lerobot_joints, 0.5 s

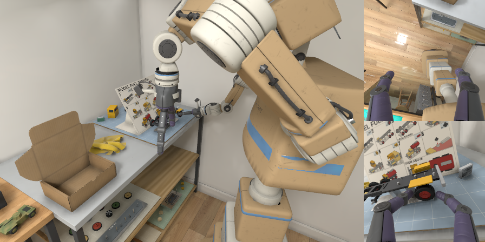R joints 29 69 -96 74 48 -16 -157, 446 -592 67, 92 -19 -33, -31 -89 -34, 47, tips 0 -32 146, 0 32 146. L joints 135 20 -108 99 -83 41 -106, 365 187 377, 0 0 -100, 0 -100 0, 126, tips 0 75 146, 0 -74 147. Torso joints 608. Base. Camera 248 694 690, 13 -88 -46, -99 -17 3
{"right_j1.pos": 28.5, "right_j2.pos": 68.6, "right_j3.pos": -95.6, "right_j4.pos": 74.0, "right_j5.pos": 48.1, "right_j6.pos": -16.3, "right_j7.pos": -157.3, "right_grip.pos": 37, "right_thumb_x.pos": 0.0, "right_thumb_y.pos": -31.8, "right_thumb_z.pos": 145.9, "right_index_x.pos": 0.0, "right_index_y.pos": 31.9, "right_index_z.pos": 146.5, "left_j1.pos": 135.1, "left_j2.pos": 20.3, "left_j3.pos": -107.9, "left_j4.pos": 98.7, "left_j5.pos": -83.5, "left_j6.pos": 41.0, "left_j7.pos": -106.0, "left_grip.pos": 100, "left_thumb_x.pos": 0.0, "left_thumb_y.pos": 74.6, "left_thumb_z.pos": 146.0, "left_index_x.pos": 0.0, "left_index_y.pos": -74.0, "left_index_z.pos": 146.6, "t1.pos": 608.2, "forward.pos": 0.0, "left.pos": 0.0, "turn_left.pos": 0.0}

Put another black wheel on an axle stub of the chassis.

{"right_j1.pos": 27.2, "right_j2.pos": 70.2, "right_j3.pos": -96.1, "right_j4.pos": 77.1, "right_j5.pos": 50.2, "right_j6.pos": -17.2, "right_j7.pos": -158.6, "right_grip.pos": 39, "right_thumb_x.pos": 0.0, "right_thumb_y.pos": -33.3, "right_thumb_z.pos": 145.9, "right_index_x.pos": 0.0, "right_index_y.pos": 32.9, "right_index_z.pos": 146.5, "left_j1.pos": 135.1, "left_j2.pos": 20.3, "left_j3.pos": -107.8, "left_j4.pos": 98.8, "left_j5.pos": -83.5, "left_j6.pos": 41.0, "left_j7.pos": -105.9, "left_grip.pos": 100, "left_thumb_x.pos": 0.0, "left_thumb_y.pos": 74.6, "left_thumb_z.pos": 146.0, "left_index_x.pos": 0.0, "left_index_y.pos": -74.0, "left_index_z.pos": 146.6, "t1.pos": 608.2, "forward.pos": -0.1, "left.pos": 0.1, "turn_left.pos": 0.0}
